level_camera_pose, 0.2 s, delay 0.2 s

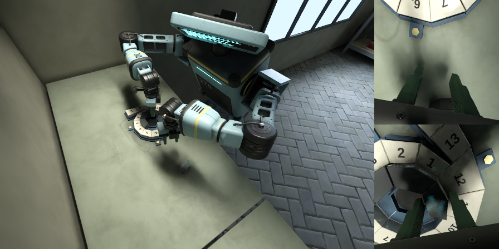R -132 716 657, 0 100 0, -5 0 100, 40. L -22 681 449, -1 100 1, 96 1 27, 42. Base. Camera 768, 6 78 63, 100 -8 0
R467679414500600500495500600040 L494670362499600501596501527042 B500500500

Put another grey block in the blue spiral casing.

R467678414500600500494500600048
